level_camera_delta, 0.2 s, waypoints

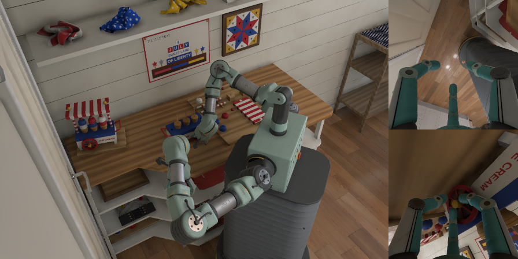R -28 1351 1393, -19 80 57, -47 -58 67, 27, tips 0 -21 146, 18 10 146, -19 10 147. L -103 1117 858, 0 100 0, 1 0 100, 60, tips 0 38 147, 33 -18 146, -33 -19 147. Base. Camera 1395, -3 68 73, 100 4 0

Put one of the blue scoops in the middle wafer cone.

R502500496500500500499t500500500i500500500m500500499 L500500500500500500501t500500499i500500500m500501500
